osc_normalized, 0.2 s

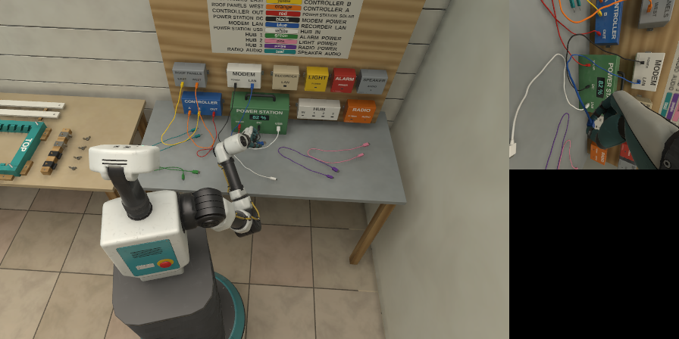R 466 -446 995, 6 -74 -67, 99 15 -7, 2, tips 15 36 123, 16 60 125, 7 45 62, -10 43 56, -22 41 51. Base. Camera -535 -200 2168, 59 -14 -80, -21 -98 1

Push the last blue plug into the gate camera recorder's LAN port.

[-0.001, 0.003, 0.005, -0.005, 0.002, 0.008, 1.00, -0.009, -0.043, 0.017, -0.010, 0.043, 0.019, 0.000, 0.006, 0.001, 0.001, 0.008, -0.005, 0.000, 0.000, 0.000, 0.000, 0.000, 0.000]
